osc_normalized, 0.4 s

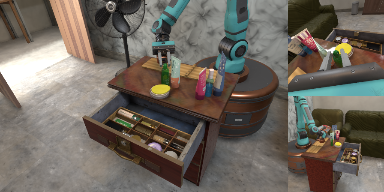R 645 -31 736, 56 68 -47, 77 -63 1, 28. Camera 1217 555 1152, -47 -65 -59, -77 63 -8

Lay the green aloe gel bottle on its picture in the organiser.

[0.003, 0.001, -0.001, 0.000, 0.000, 0.000, 0.57]
